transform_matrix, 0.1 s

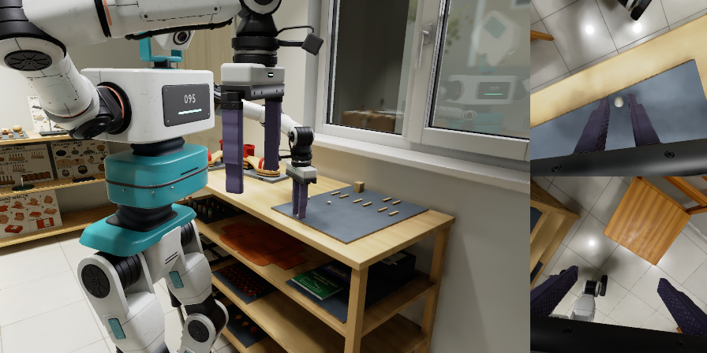R 458 -277 320, 0 0 -100, 0 -100 0, 128. L 361 294 26, 0 0 -100, -71 70 0, 29. Base. Camera 687 -775 472, -37 89 -28, 92 39 1
right matrix: 1.000 0.000 0.000 0.458 0.000 -1.000 0.000 -0.277 0.000 0.000 -1.000 0.320; gripper: 0.128
left matrix: -0.703 -0.711 0.001 0.361 -0.711 0.703 0.001 0.294 -0.001 0.000 -1.000 0.026; gripper: 0.029
base: 0.000 0.000 0.000

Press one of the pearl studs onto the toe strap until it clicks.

right matrix: 1.000 0.000 0.000 0.459 0.000 -1.000 0.000 -0.277 0.000 0.000 -1.000 0.320
left matrix: -0.704 -0.711 0.001 0.361 -0.711 0.704 0.000 0.294 -0.001 -0.001 -1.000 0.021
